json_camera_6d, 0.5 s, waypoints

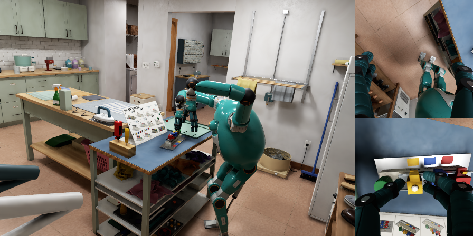R 11 83 1942, -5 97 25, -36 21 -91, 30, tips 0 -24 146, 12 23 147, -12 23 147. L 65 39 1385, -7 95 30, -39 -30 87, 126, tips 0 75 145, 12 -74 147, -12 -74 147. Base. Camera 1597, 7 -95 -29
{"right": {"position": [0.011, 0.083, 1.942], "rotation": [0.930, 0.132, -0.342, -0.363, 0.214, -0.907], "gripper": 0.030, "thumb": [0.000, -0.024, 0.146], "index": [0.012, 0.023, 0.147], "middle": [-0.012, 0.023, 0.147]}, "left": {"position": [0.065, 0.039, 1.385], "rotation": [-0.919, 0.051, -0.391, -0.387, -0.304, 0.871], "gripper": 0.126, "thumb": [0.000, 0.075, 0.145], "index": [0.012, -0.074, 0.147], "middle": [-0.012, -0.074, 0.147]}, "base": [0.000, 0.000, 0.000]}

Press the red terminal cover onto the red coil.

{"right": {"position": [-0.025, 0.022, 2.106], "rotation": [0.926, 0.143, -0.349, -0.373, 0.219, -0.902], "gripper": 0.031, "thumb": [0.000, -0.025, 0.146], "index": [0.012, 0.024, 0.147], "middle": [-0.012, 0.024, 0.147]}, "left": {"position": [0.065, 0.039, 1.385], "rotation": [-0.919, 0.051, -0.391, -0.387, -0.304, 0.871], "gripper": 0.126, "thumb": [0.000, 0.075, 0.145], "index": [0.012, -0.074, 0.147], "middle": [-0.012, -0.074, 0.147]}, "base": [0.000, 0.000, 0.000]}
